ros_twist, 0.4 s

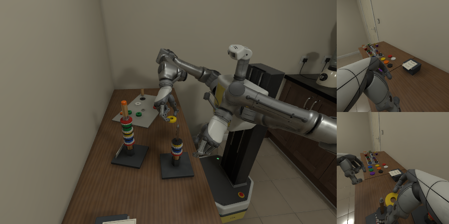R 519 221 289, -32 39 -87, 77 63 0, 22, tips 15 24 123, 17 76 124, 7 49 67, -11 47 60. L 477 400 262, 45 -21 -87, -43 -90 0, 33, tips 14 -17 124, 16 -84 125, 7 -47 80, -11 -44 71. Base. Camera 691 834 710, -21 -83 -52, -97 23 2

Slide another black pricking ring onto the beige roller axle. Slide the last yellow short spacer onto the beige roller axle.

right_twist: {linear: {x: -0.045, y: 0.060, z: -0.002}, angular: {x: 0.00, y: 0.00, z: 0.00}}
right_gripper: {position: 0.007}
right_thumb: {thumb_x: 0.000, thumb_y: 0.002, thumb_z: 0.000}
right_index: {index_x: 0.000, index_y: 0.000, index_z: 0.000}
right_middle: {middle_x: 0.000, middle_y: 0.000, middle_z: 0.000}
right_ring: {ring_x: 0.000, ring_y: 0.000, ring_z: 0.000}
left_twist: {linear: {x: 0.000, y: 0.000, z: 0.000}, angular: {x: 0.00, y: 0.00, z: 0.00}}
left_gripper: {position: 0.033}
left_thumb: {thumb_x: 0.000, thumb_y: 0.000, thumb_z: 0.000}
left_index: {index_x: 0.000, index_y: 0.000, index_z: 0.000}
left_middle: {middle_x: 0.000, middle_y: 0.000, middle_z: 0.000}
left_ring: {ring_x: 0.000, ring_y: 0.000, ring_z: 0.000}
cmd_vel: {linear: {x: 0.000, y: 0.000}, angular: {z: 0.000}}
